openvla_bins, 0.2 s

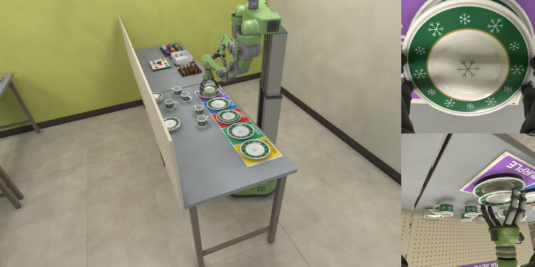R 135 -618 2332, -37 93 6, 78 34 -53, 126, tips 18 -101 127, 18 102 128, -18 102 128, -18 -102 129. L 74 -383 2188, 8 79 60, -94 25 -22, 126, tips 19 76 145, 18 -75 146, -18 -75 146, -18 75 146. Base. Camera 1919, -7 -79 -61

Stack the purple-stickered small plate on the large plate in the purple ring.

128 128 128 128 128 128 255 128 128 128 128 128 128 128 128 128 128 128 128 129 137 137 128 128 128 242 128 129 127 128 126 128 128 126 128 128 130 128 128 128 128
